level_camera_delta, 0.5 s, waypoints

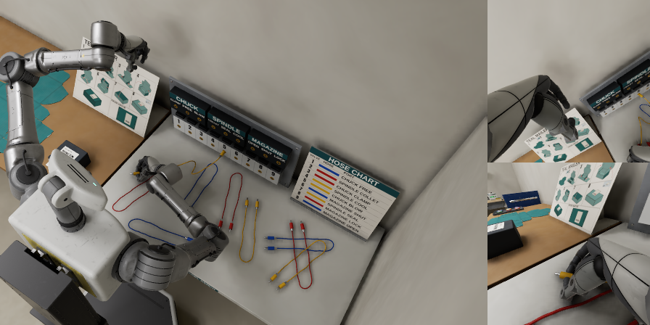R -324 1712 1021, -64 77 -10, -15 0 99, 1, tips 17 37 121, 19 61 123, 7 47 72, -11 44 64. L -275 1189 1152, 0 100 0, -52 0 -85, 11, tips 16 -31 122, 18 -70 124, 7 -47 80, -10 -44 72. Base. Camera 1715, 7 84 54, 100 -8 0

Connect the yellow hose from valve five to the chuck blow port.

R521439509484521499499t501511497i502490495m500501496r500502496 L500500501500500500499t500500500i500500500m500500500r500501499 B500500500
